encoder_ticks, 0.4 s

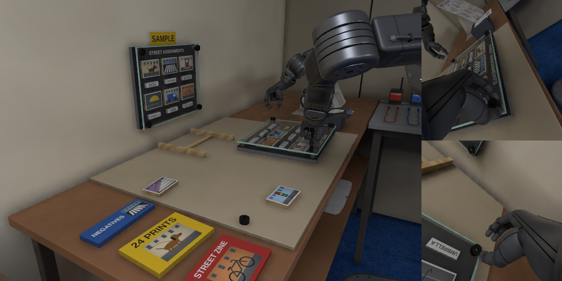R joints 93 67 -113 108 45 -58 81, 536 -345 101, 0 0 -100, 93 -36 0, 26, tips 12 20 104, 20 58 105, 5 59 105, -8 34 55, -18 33 50. L joints 90 34 -120 121 67 -29 12, 365 6 58, -1 2 -100, -10 99 2, 12, tips 12 -27 103, 20 -49 104, 5 -54 104, -8 -34 51, -18 -33 46. Torso joints 724. Base. Camera 391 951 394, 30 -90 -32, -95 -31 -2
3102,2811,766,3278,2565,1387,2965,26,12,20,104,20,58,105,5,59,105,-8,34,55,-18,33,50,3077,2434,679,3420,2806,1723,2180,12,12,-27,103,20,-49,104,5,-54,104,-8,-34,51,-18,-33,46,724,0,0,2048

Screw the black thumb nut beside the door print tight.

3102,2809,766,3274,2568,1389,2962,26,12,20,104,20,58,105,5,59,105,-8,34,55,-18,33,50,3012,2369,789,3222,3373,1483,1256,0,14,-42,99,19,-44,103,5,-46,101,-8,-34,49,-18,-33,44,724,0,0,2048
